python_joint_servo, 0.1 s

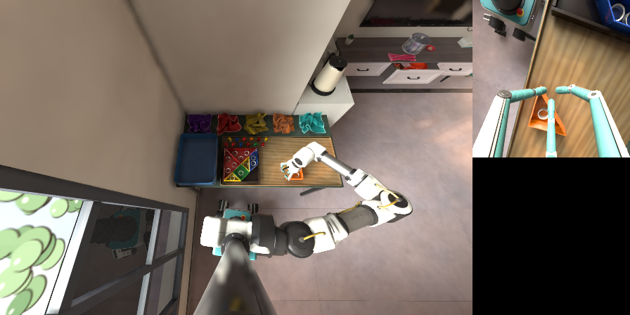R joints 91 72 -108 116 -99 72 -128, 397 -295 801, 0 1 -100, 99 -11 0, 21, tips 0 -17 199, 15 9 200, -15 8 199. Torso joints 331. Base. Camera 75 -3 1831, 36 5 -93, 11 -99 -1
arm.servo_j([1.588, 1.257, -1.882, 2.027, -1.736, 1.263, -2.239])
arm.gripper.move(0.021)
arm.move_thumb(0.000, -0.017, 0.199)
arm.move_index(0.015, 0.009, 0.200)
arm.move_middle(-0.015, 0.008, 0.199)
torso.move(0.331)
base.move(0.000, 0.000, 0.000)

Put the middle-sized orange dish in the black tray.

arm.servo_j([1.622, 1.357, -1.925, 1.921, -1.701, 1.241, -2.411])
